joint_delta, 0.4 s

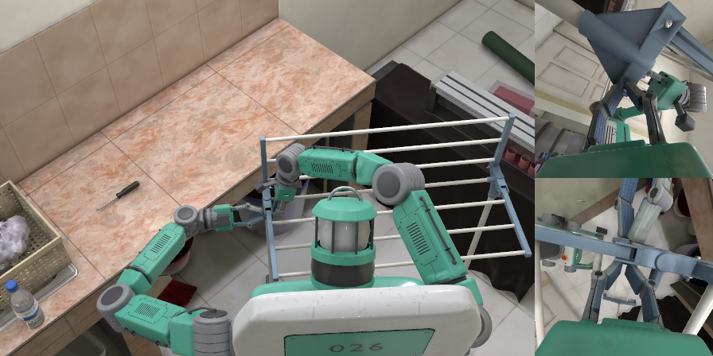R joints 116 -15 47 62 -24 -58 136, 513 133 152, -12 23 -97, 99 5 -11, 7. L joints 42 52 126 93 -25 -53 -141, 510 186 148, 6 -100 0, 68 4 73, 8. Torso joints 231. Base. Camera -669 139 1821, 62 1 -79, -3 -100 -4

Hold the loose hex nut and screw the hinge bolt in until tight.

R500500500500500499500499 L487494521498484494403505 B500500500
